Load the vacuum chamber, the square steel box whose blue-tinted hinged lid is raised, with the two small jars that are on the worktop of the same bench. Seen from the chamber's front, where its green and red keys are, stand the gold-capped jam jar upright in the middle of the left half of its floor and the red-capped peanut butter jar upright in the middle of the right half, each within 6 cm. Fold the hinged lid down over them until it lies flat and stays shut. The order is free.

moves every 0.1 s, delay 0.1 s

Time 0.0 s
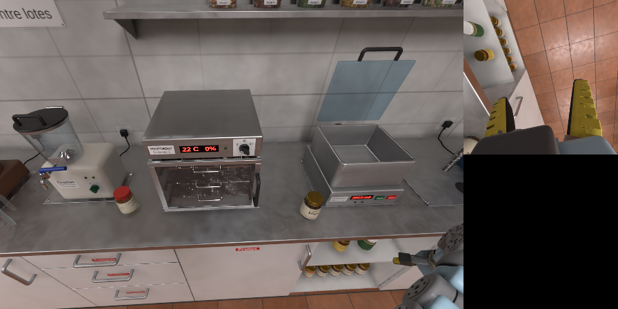C541 R631667300500600500506500400092e584597268

hold
R500497500
R500492500e500493500
R500486500e500485500
R501480500e500480500
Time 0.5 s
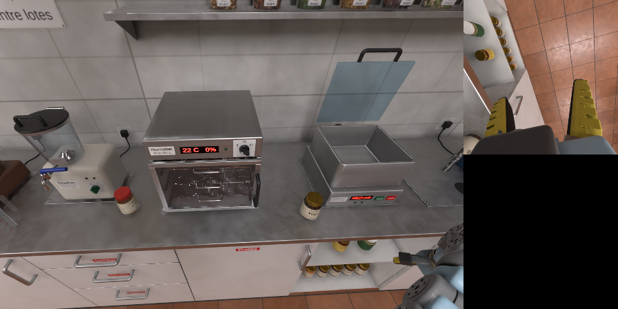C541 R631667300500600500506500400092e584597268

R500476500e500478500
R500476500e500478500
R500478500e500478500
R500480500e500479501
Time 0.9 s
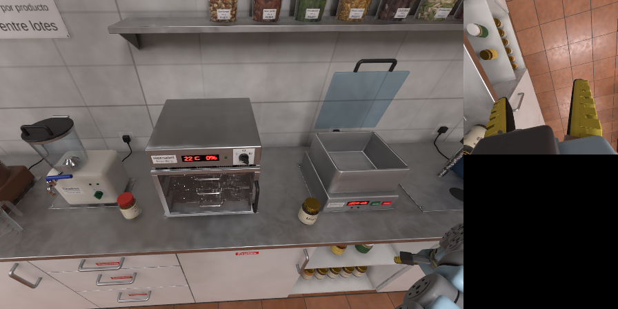C541 R631665300500600500506500400092e584597268

R500479500e500479501
R500478500e500478500
R500478500e500478500
R500479500e500478500
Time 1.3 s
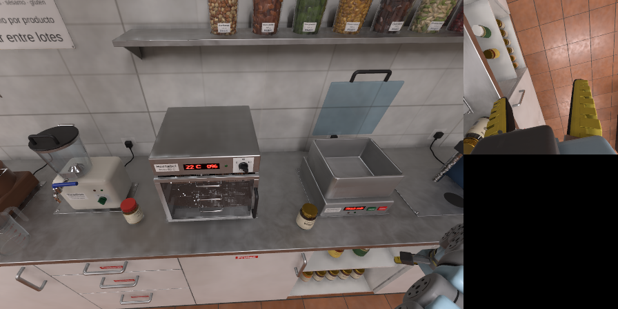C541 R631665300500600500506500400092e584597268

R500479500e500478500
R500480500e500479500
R500484500e500482500
R500491500e500488500
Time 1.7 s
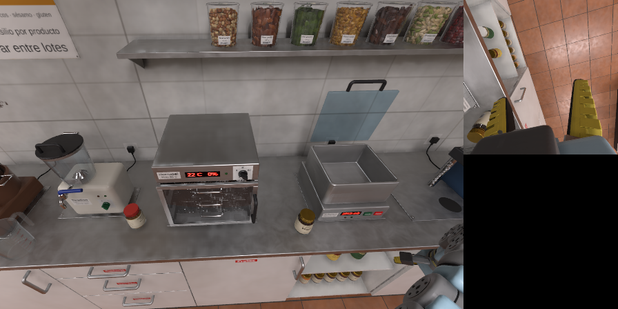C541 R631666300500600500506500400092e584597268

hold
hold
hold
hold
R500499500
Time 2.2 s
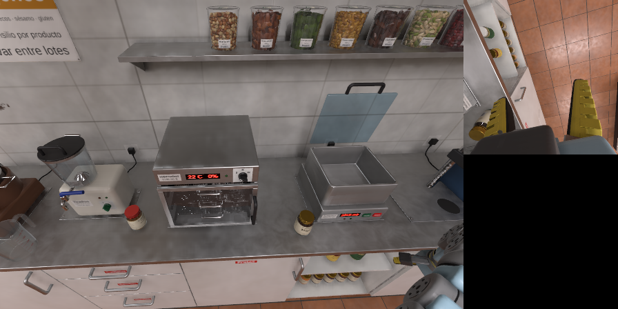C541 R631667300500600500506500400092e584596268

R496502503e499496500
R487509509500502500500e495492501
R477518515500503500500e490500503
R469525519500504500500e484510506
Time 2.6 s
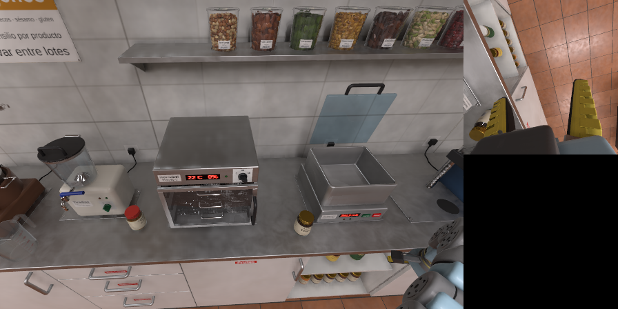C541 R627670303500600500504500400092e583595268

R467526521500505500500
R473522518501504500500
R481515512501502500500
R492506506
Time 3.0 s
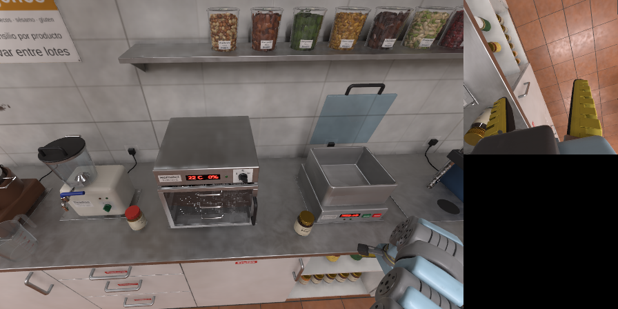C541 R614681311500600500498500400092e576600272

R499500502
hold
hold
B501500503
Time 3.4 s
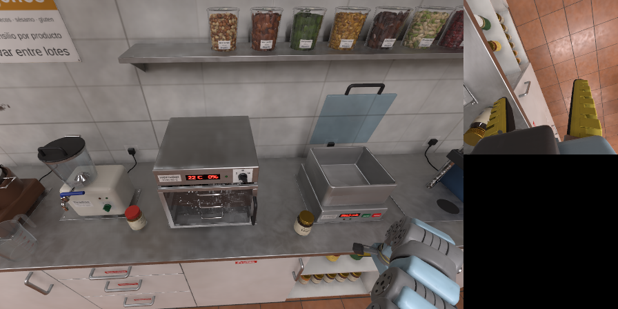C541 R613682312500600500498500400092e575601272

B504500512
B508500527
B513500543
B517499555
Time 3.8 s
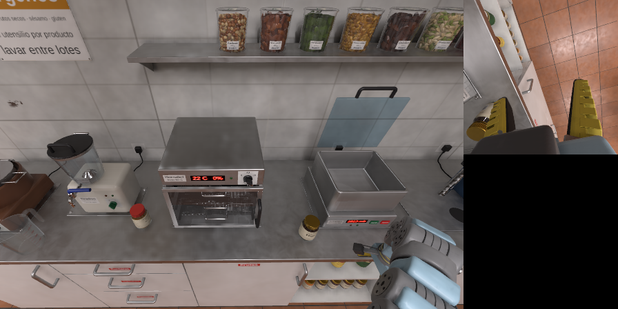C541 R613682312500600500498500400092e575601270

B520498563
B521497566
R500500501500501500500 B520496566
R500500499 B518495562
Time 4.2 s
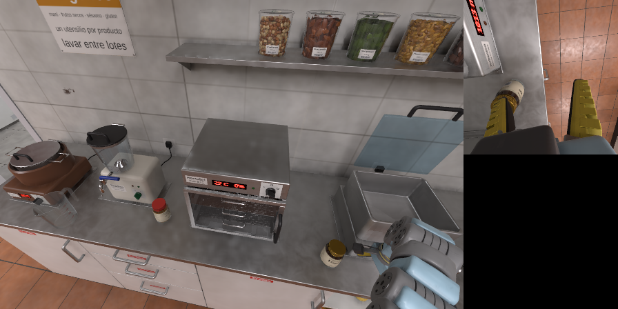C541 R613682312500600500498500400092e575601269

R499500500500500500500 B516495554
R500500499 B512496542
B507497527
B503499511
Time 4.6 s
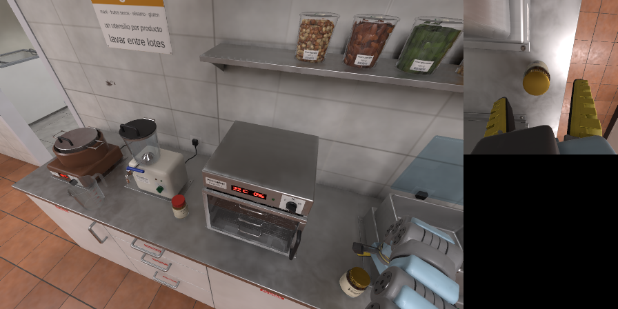C541 R613682312500600500497500400092e575601271

hold
hold
hold
hold
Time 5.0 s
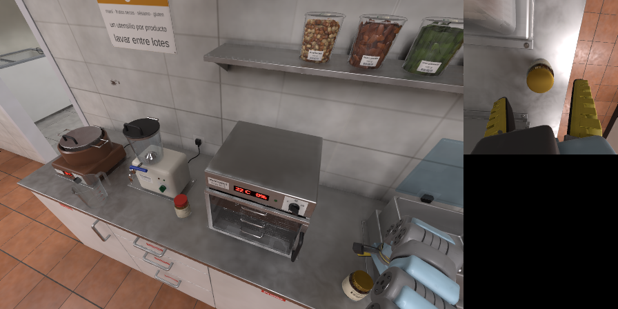C541 R613682312500600500497500400092e575601272

R501512500
R501524500
R500529501
R500529500
